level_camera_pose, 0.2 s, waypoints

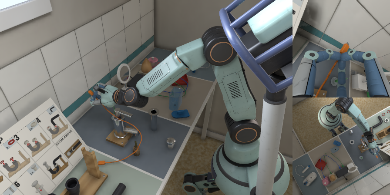R -255 629 819, -79 34 52, 51 -11 85, 0, tips 0 -9 133, 5 3 131, -8 6 134. Base. Camera 855, -2 62 78, 100 3 0
R436657455421534552551489585000t500500500i500500500m500500500 B500500500

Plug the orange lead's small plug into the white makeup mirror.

R442659465422533552550484585001t500510492i489494491m513491488
